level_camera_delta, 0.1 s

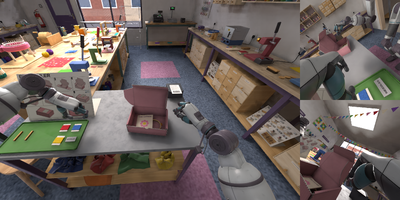R 147 462 419, -40 62 68, -30 -78 54, 0, tips 20 48 154, 25 63 155, 9 54 93. L -412 505 407, 2 100 0, -100 2 -5, 33, tips 23 -21 138, 24 -95 139, 9 -54 93. Base. Head 0 42. Camera 602, 0 67 74, 100 0 0

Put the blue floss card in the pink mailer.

R500500500500500500501t501503499i500501501m500500500 L466527501500500501499t500500500i500500500m499500500 B500500500
